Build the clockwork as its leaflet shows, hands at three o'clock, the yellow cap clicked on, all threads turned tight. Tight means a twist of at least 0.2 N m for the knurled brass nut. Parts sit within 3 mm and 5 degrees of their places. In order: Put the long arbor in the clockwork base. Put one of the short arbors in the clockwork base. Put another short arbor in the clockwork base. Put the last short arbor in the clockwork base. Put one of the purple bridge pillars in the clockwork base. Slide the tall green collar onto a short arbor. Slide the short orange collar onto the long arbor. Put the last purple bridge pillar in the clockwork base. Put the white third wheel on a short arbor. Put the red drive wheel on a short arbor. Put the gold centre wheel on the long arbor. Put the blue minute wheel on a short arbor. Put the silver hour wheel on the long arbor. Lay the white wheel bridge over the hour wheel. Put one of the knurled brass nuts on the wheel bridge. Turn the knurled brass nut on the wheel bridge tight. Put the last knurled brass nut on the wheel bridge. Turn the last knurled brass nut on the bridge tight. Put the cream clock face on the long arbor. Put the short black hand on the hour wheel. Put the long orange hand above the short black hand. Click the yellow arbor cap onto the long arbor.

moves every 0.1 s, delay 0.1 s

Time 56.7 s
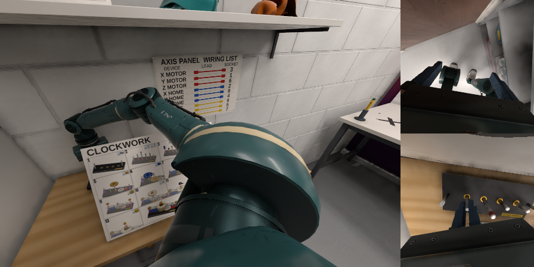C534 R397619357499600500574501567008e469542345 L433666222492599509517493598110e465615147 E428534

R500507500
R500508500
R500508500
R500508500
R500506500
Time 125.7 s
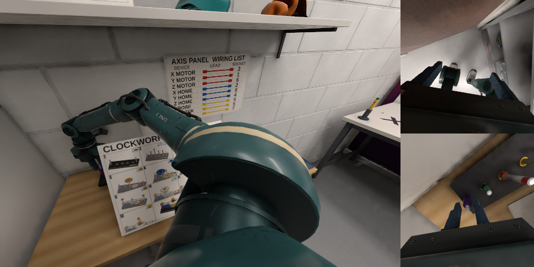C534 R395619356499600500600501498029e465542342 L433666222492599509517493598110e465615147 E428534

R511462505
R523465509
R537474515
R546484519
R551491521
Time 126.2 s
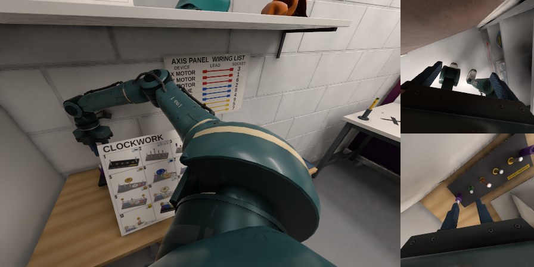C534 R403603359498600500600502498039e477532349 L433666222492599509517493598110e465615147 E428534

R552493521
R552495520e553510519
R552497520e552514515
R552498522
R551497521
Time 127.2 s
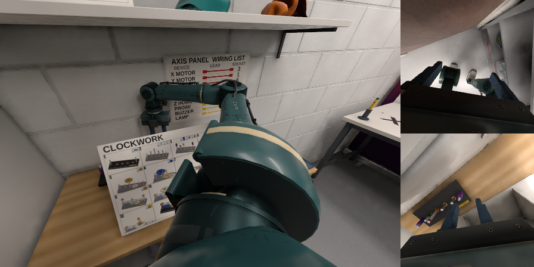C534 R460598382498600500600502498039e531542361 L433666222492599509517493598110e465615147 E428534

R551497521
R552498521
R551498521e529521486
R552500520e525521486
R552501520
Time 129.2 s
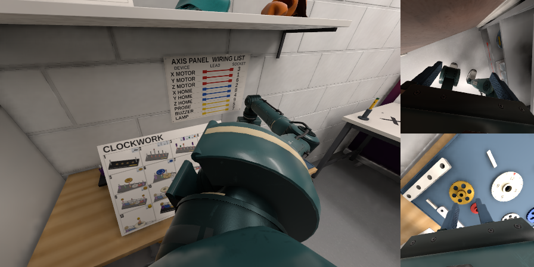C534 R568619406498600500600502498039e576565331 L433666222492599509517493598110e465615147 E428534

R521507500
R511504500
hold
hold
hold
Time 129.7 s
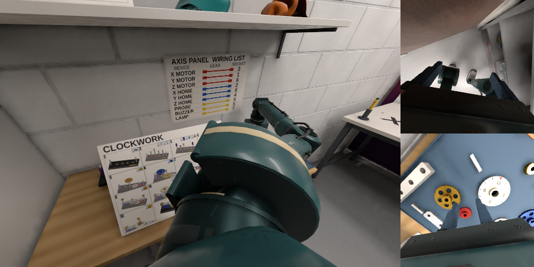C534 R576622406499600500600501498039e576565331 L433666222492599509517493598110e465615147 E428534

B498502500
B490507500
B480515500
B470524500
B463530500
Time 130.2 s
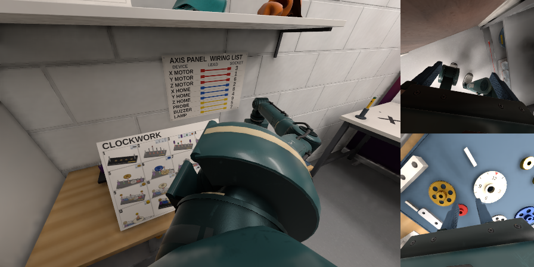C534 R576622406499600500600501498039e577565330 L433666222492599508517493598110e465615147 E428534

B459532500
B458532500
B461530500
B468525500
B477519500
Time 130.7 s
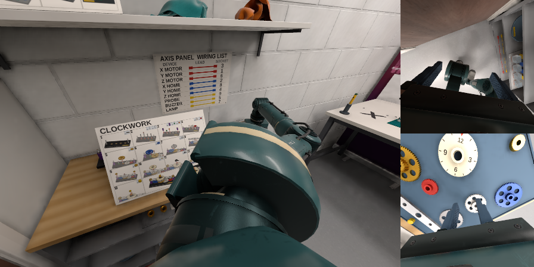C534 R576622406499600500600501498039e576565331 L433666222492599509517493598110e465615147 E428534

B486511500
hold
hold
hold
hold
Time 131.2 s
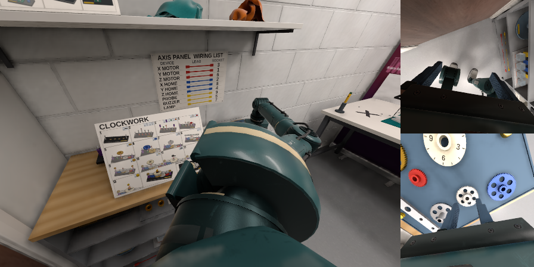C534 R576622406499600500600501498039e576565330 L433666222492599509517493598110e465615147 E428534

hold
hold
R500505500
R501509500
R501508500
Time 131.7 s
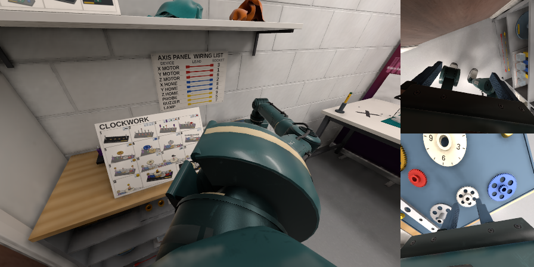C534 R576623406499600501600501498039e576565331 L433666222492599509517493598110e465615147 E428534

hold
hold
hold
R500507500
R500515500
R500518500
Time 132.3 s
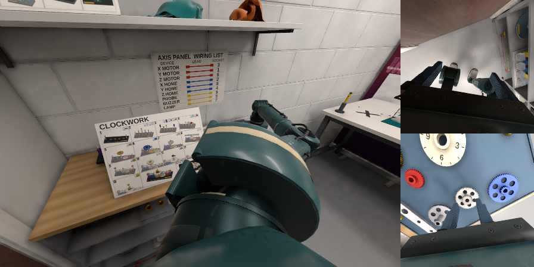C534 R576625406499600500600501498039e576567331 L433666222492599509517493598110e465615147 E428534

R500516500
R500509500
hold
hold
R500500499500500500461
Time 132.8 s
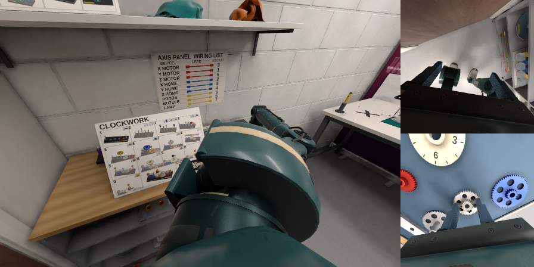C534 R577631406499600500600501498039e575569331 L433666222492599509517493598110e465615147 E428534

hold
R500500500
hold
hold
hold
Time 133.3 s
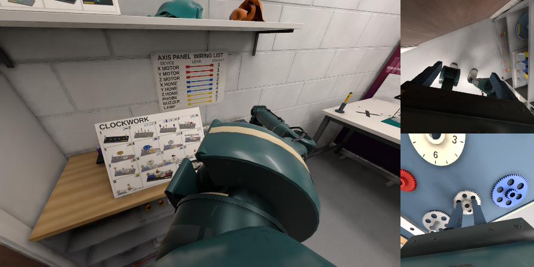C534 R577631406499600500600501498022e575569331 L433666222492599509517493598110e465615147 E428534

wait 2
R500493500
R498485501
R488478503
R476473507
R465473511
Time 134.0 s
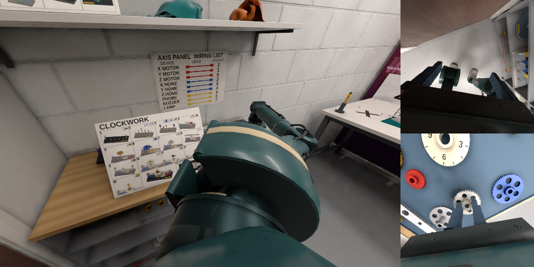C534 R573625407499600501600501498022e575567331 L433666222492599509517493598110e465615147 E428534

R459477513
R459482512
R464486510
R473489508
R482493505
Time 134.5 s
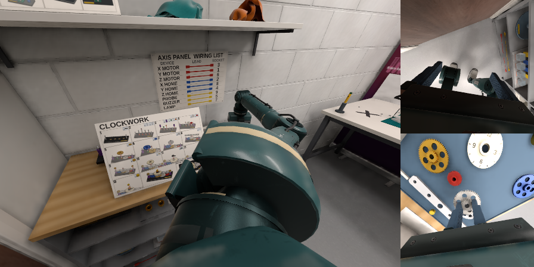C534 R556615412499600500600501498022e570563338 L433666222492599509517493598110e465615147 E428534

R491497503
R497499501
hold
hold
B502498500
B507492500
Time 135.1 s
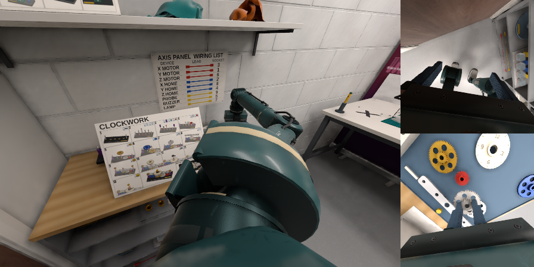C534 R551613414499600500600501498022e568562340 L433666222492599509517493598110e465615147 E428534

B515483499
B522476499
B526471499
B528468499
B527469499
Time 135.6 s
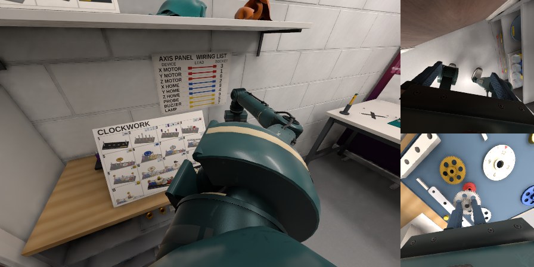C534 R551613414499600500600501498022e568562340 L433666222492599509517493598110e465615147 E428534

B524473499
B518479499
B511487500
hold
hold
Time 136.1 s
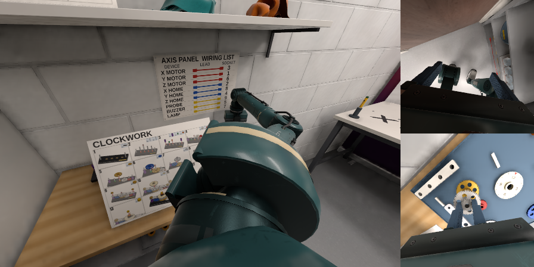C534 R551613414499600500600501498022e569562340 L433666222492599509517493598110e465615147 E428534

hold
hold
hold
hold
R488496499
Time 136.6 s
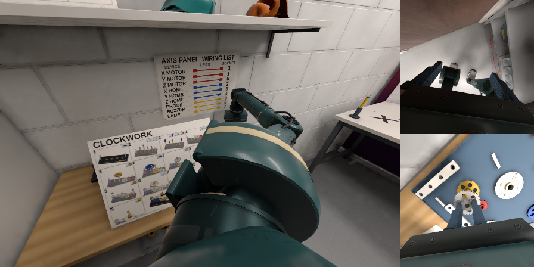C534 R551613414499600500600501498022e568562340 L433666222492599509517493598110e465615147 E428534

R474493499
R459488498
R451486497
R448485495
R447485494e483495514
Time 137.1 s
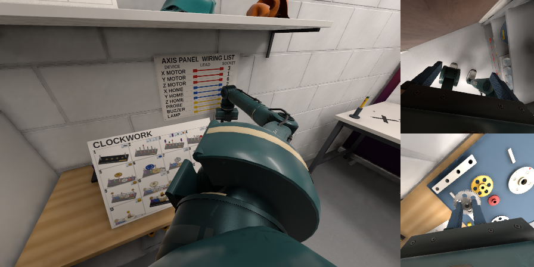C534 R539609413499600500600501498022e565560343 L433666222492599509517493598110e465615147 E428534

R447484492e482495514
R447484491
R447486489
R448487488
R448489486
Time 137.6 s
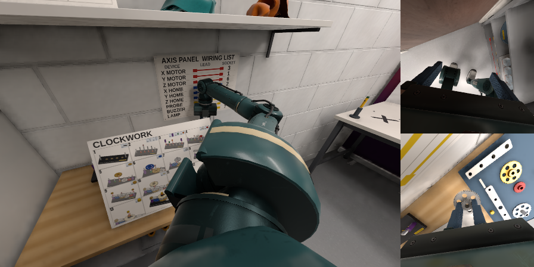C534 R508600409499600500600501498022e556555351 L433666222492599509517493598110e465615147 E428534

R447491485
R447494483
R448497481
R448499480
R449501479
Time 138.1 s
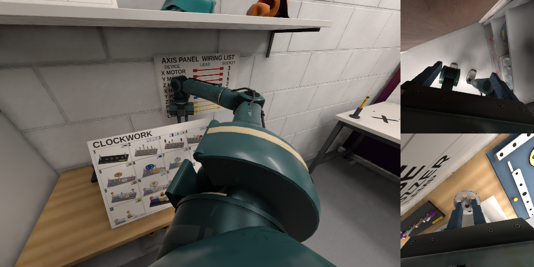C534 R481596400499600500600501498022e543547358 L433666222492599509517493598110e465615147 E428534

R448501479
R448502479e463482505
R449502479e460481504
R449502480
R449503479
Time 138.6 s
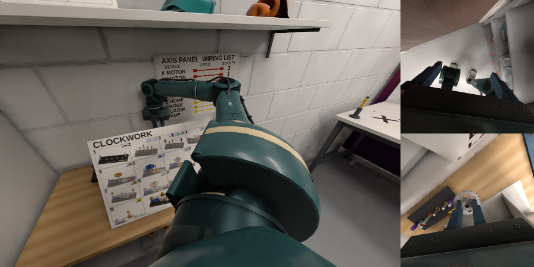C534 R454597389499600500600501498022e524538361 L433666222492599509517493598110e465615147 E428534

R448503479
R449504479
R450507480
R458513482
R467518486
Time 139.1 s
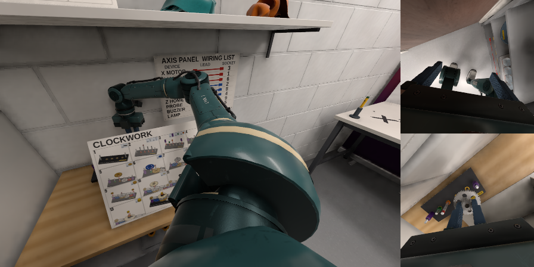C534 R430599380499600500600501498022e500534359 L433666222492599509517493598110e465615147 E428534

R482525492e479507494
R493529498e489509497
R500527501e497508499
R501520501
R500511500
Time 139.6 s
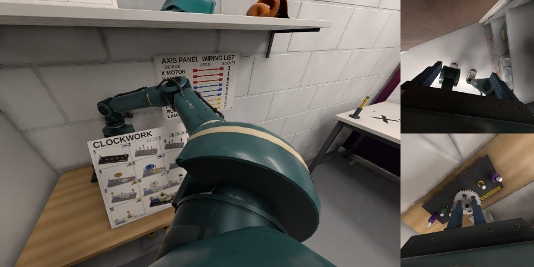C534 R418612375499600500600501498022e489538356 L433666222492599509517493598110e465615147 E428534

R500504500
hold
hold
hold
R500502500
R501504499
